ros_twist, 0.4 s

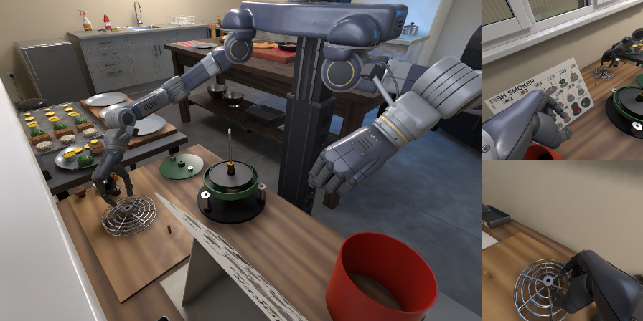R 631 -131 73, -8 40 -91, 98 18 -1, 24, tips 15 20 124, 15 74 126, 7 43 74, -10 40 66, -22 39 60. L 371 350 280, -8 -37 -93, -98 21 0, 9, tips 15 -30 124, 15 -64 126, 6 -44 74, -10 -40 66, -21 -39 60. Base. Camera 741 526 582, -56 -61 -56, -74 67 0

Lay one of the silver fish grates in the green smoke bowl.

right_twist: {linear: {x: 0.007, y: -0.001, z: -0.006}, angular: {x: 0.00, y: 0.00, z: -0.02}}
right_gripper: {position: 0.024}
right_thumb: {thumb_x: 0.000, thumb_y: 0.000, thumb_z: 0.000}
right_index: {index_x: 0.000, index_y: 0.000, index_z: 0.000}
right_middle: {middle_x: 0.000, middle_y: 0.000, middle_z: 0.000}
right_ring: {ring_x: 0.000, ring_y: 0.000, ring_z: 0.000}
right_little: {little_x: 0.000, little_y: 0.000, little_z: 0.000}
left_twist: {linear: {x: 0.000, y: 0.000, z: 0.000}, angular: {x: 0.00, y: 0.00, z: 0.00}}
left_gripper: {position: 0.009}
left_thumb: {thumb_x: 0.000, thumb_y: 0.000, thumb_z: 0.000}
left_index: {index_x: 0.000, index_y: 0.000, index_z: 0.000}
left_middle: {middle_x: 0.000, middle_y: 0.000, middle_z: 0.000}
left_ring: {ring_x: 0.000, ring_y: 0.000, ring_z: 0.000}
left_little: {little_x: 0.000, little_y: 0.000, little_z: 0.000}
cmd_vel: {linear: {x: 0.000, y: 0.000}, angular: {z: 0.000}}
